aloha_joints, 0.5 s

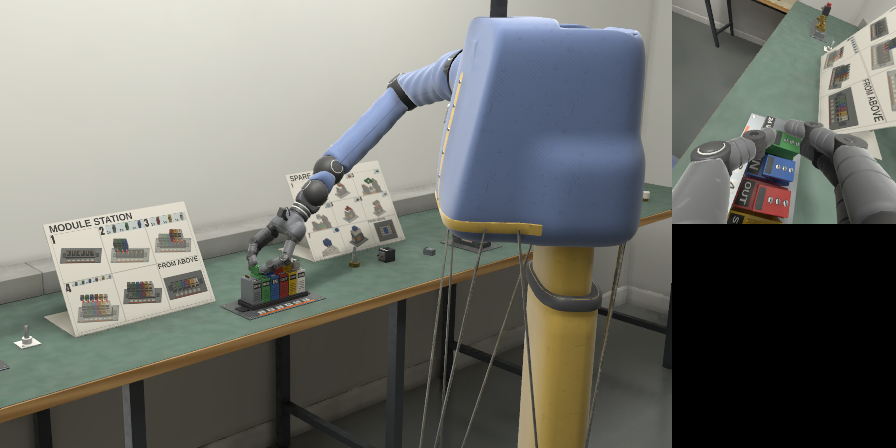R joints 58 74 -98 124 -9 -18 142, 637 -262 120, 54 51 -66, 79 -57 21, 18, tips 0 -21 176, 15 9 173, -15 28 178. Torso joints 888. Base. Camera 332 2079 853, 4 -97 -25, -100 -4 1
[1.016, 1.292, -1.707, 2.167, -0.157, -0.319, 2.480, 0.12, 0.000, -0.021, 0.176, 0.015, 0.009, 0.173, -0.015, 0.028, 0.178, 0.888, 0.000, 0.000, 0.000]

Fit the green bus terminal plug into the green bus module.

[1.007, 1.290, -1.709, 2.165, -0.146, -0.322, 2.471, 0.00, 0.000, 0.012, 0.160, 0.015, -0.004, 0.167, -0.015, -0.013, 0.159, 0.888, 0.000, 0.000, 0.000]
